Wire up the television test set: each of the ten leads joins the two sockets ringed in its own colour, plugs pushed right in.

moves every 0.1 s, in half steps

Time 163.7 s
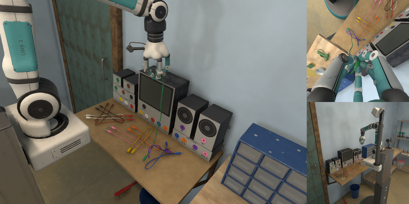C533 R510586439510599505581489558009t500489646i517494645m507510646r493512645l487495645e417502388

R510424493507514490500
R510418490507514487500
R511422492507512487500t501520486i480510485r508474482l523515481
R509432492509510489500
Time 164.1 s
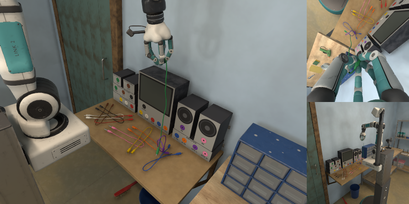C533 R513569438519598510585478549009t500489646i517494645m507510646r493512645l487495645e411502385

R506450494506506492500
R504472496503502494500
R503488497
R501496499
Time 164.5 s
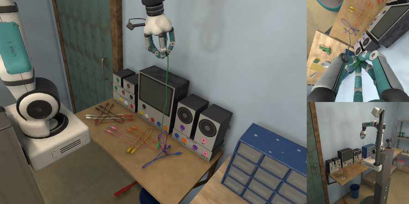C533 R513563437523597512585474546009t500489646i517494644m507510646r493512645l487496645e408502384

hold
hold
hold
hold
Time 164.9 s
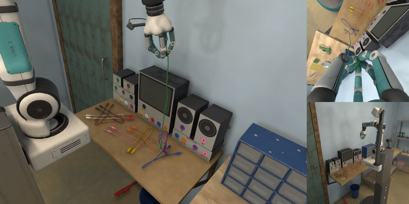C533 R513563437523597512585474547009t500489646i517494644m507510646r493512645l487496645e408502384

Rt501520486i480510486m486474478r507474482l523516481
hold
R500500497
hold
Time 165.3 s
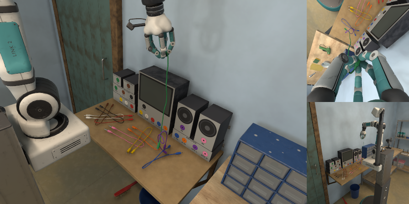C533 R513563437523597512585474547009t500489646i517494645m507510646r493512645l487496645e408502384

hold
hold
hold
hold
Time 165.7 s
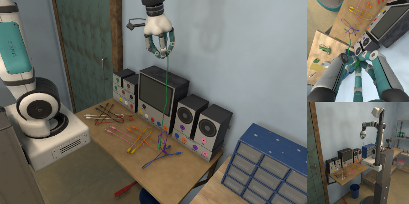C533 R513563437523597512585474547009t500489646i517494645m507510646r493512645l487496645e408502384

R503498497
R506498494t501520487i481511486r506473483l522516481
R513496488499500499500
R522494482t501520487
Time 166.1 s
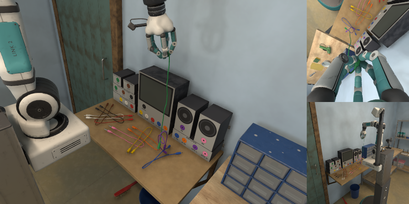C533 R515563436523597511584474547009t500489646i517495645m507510646r493512646l487496645e409502384

R529494478499500499500t501520486l522517481
R533494477t501520486
R534494475497502497500t501520486
R533492474t501520486
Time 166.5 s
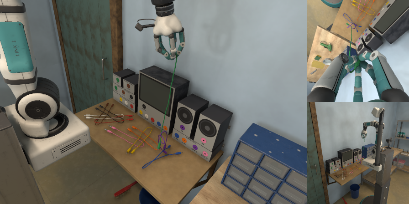C533 R523562431525596510585474547009t500489646i517495644m507510646r493512646l487496645e413502386

R533492474t501520486r506473482
R533492474497500497500t501520486
R533494474t501520486
R530492477t501520486
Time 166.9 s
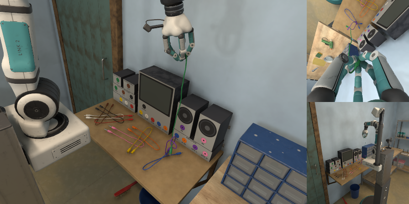C533 R530560426526596509584473547009t500489646i517495644m507510646r493512646l487496645e417502388

R524494479499500499500t501520486i481510486m486474477
R520496483499500496500t501520486l522518481
R512496489t501520486
R504496493t501520486
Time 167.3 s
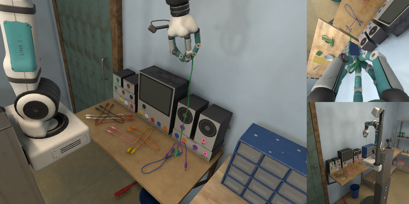C533 R534560423527596508584472547009t500489646i517495644m507510646r492512646l487496645e420502389

Rt501520487
Rt501520487
Rt501514491i488507492m490479484r501478488l515516487
Rt501514491i489507493m491479485r501479489l514516488
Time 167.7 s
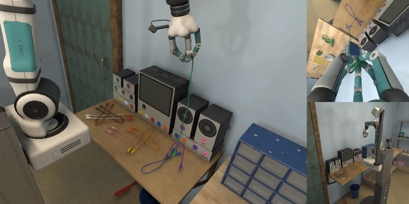C533 R534560423527596508584472547009t500489646i517495644m507510646r492512646l486496646e420502389

Rt501514491
Rt501514491
Rt501514491l515516487
Rt501514491
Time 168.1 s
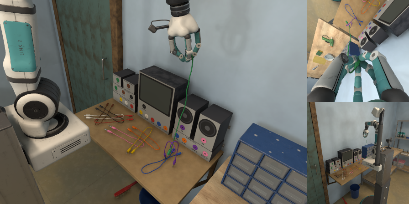C533 R534560423527596508584472547010t500489646i517495644m507510646r492512646l486496646e420502389

Rt501514491
Rt501514491
Rt501514491
Rt501514491
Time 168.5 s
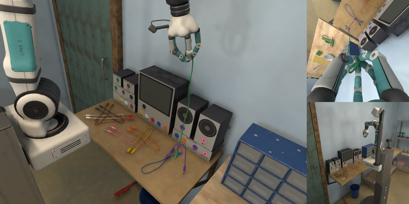C533 R534560423527596508584472547010t500489646i517495644m507510646r492512646l486496646e420502389

Rt501514491
hold
hold
hold
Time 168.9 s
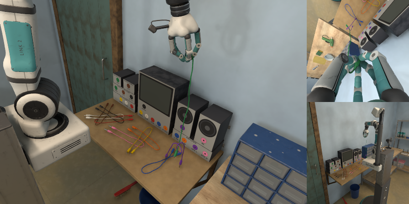C533 R534560423527596508584472547010t500489646i517495644m507510646r492512646l486496646e420502389

hold
hold
hold
hold
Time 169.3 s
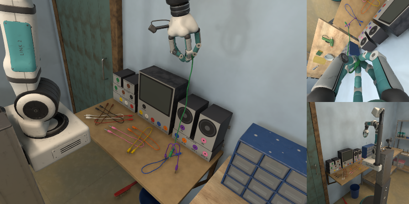C533 R534560423527596508584472547010t500489646i517495644m507510646r492512646l486496646e420502389

hold
hold
Rt501514491i489506494m490479484l515517487
hold
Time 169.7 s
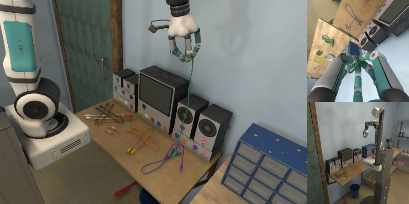C533 R534560423527596508584472547010t500489646i517495645m507510646r492512646l486496646e420502389

hold
hold
hold
hold
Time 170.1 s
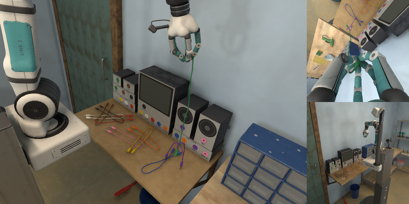C533 R534560423527596508584472547010t500489646i517495645m507510646r492512646l486496646e420502389

hold
hold
hold
R499496499
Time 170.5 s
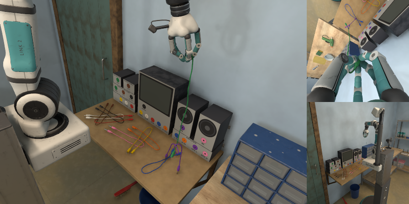C533 R534559423527596508584472547010t500489646i517495645m507510646r492512646l486496646e420502389

R497492500
R494484503501500499500
R493474504503500494500
R491466505503500492500
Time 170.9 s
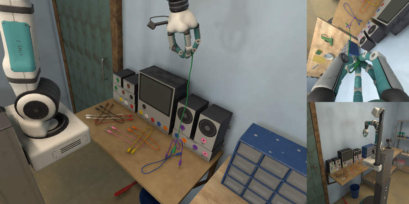C533 R533555424530595509583469547010t500489646i517495645m507510646r492512646l486496646e418502388

R489462505502500493500
R489460505503500494500
R490462507504500493500t501516489i486506491m488477481r504476486l518519484
R491470505503500494500t501518488i484507490m487475479r506474484l520519482
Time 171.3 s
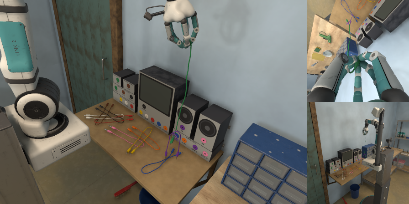C533 R531547426535593511581464546009t500489646i517495645m507510646r492512646l486496646e414502387

R494476503501500496500t501520486i481507487m485473476r507472481l523520479
R497484500t501520487
R499492499501500499500t501520487
Rt501519487i482507488l522519480
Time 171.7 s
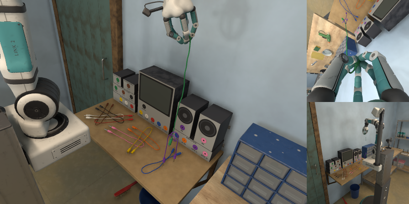C533 R531545426536592512581462545009t500489646i516495645m507510646r492512646l486496645e413502386

hold
hold
hold
hold
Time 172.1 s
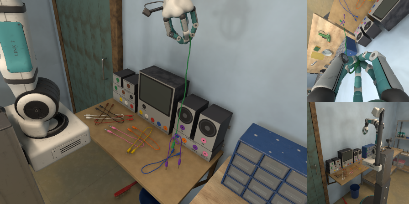C533 R531545426536592512581462545009t500489645i516495645m507510646r492512646l486496645e413502386

hold
hold
hold
hold
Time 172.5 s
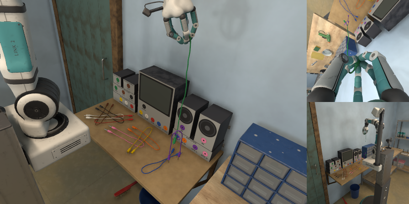C533 R531545426536592512581462545009t500489645i516495645m507510646r492512646l486496645e413502386

hold
hold
hold
hold
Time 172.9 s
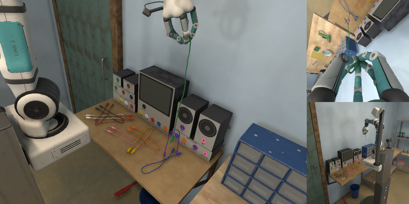C533 R531545426536592512581462545009t500489645i516495645m507510646r492512646l486496645e413502386

hold
hold
hold
hold
